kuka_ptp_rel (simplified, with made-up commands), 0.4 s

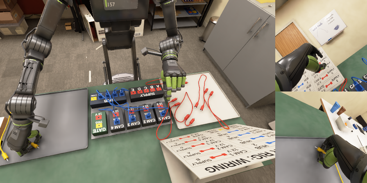R joints 34 37 -25 62 18 -59 46, 584 -467 2, 0 0 -100, 80 -61 0, 1, tips 17 34 106, 18 58 107, 6 44 69, -10 40 61, -21 40 55. L joints 18 18 -26 116 -7 -45 29, 569 98 229, 71 -15 -68, -66 17 -73, 12, tips 15 -27 124, 15 -66 125, 6 -43 74, -10 -41 66, -21 -39 59. Torso joints 432. Base. Camera 792 -80 625, -54 16 -82, 21 98 5

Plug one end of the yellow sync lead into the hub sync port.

R: PTP_REL {A1 0.21, A2 1.13, A3 0.63, A4 2.93, A5 0.80, A6 -2.86, A7 -0.29}
R: GRIP(0.5)
R: SET_middle({middle_x 0.1, middle_y 0.1, middle_z -3.7})
R: SET_ring({ring_x 0.1, ring_y 0.5, ring_z -3.0})
R: SET_little({little_x -0.7, little_y 0.0, little_z -2.4})
L: GRIP(12.5)
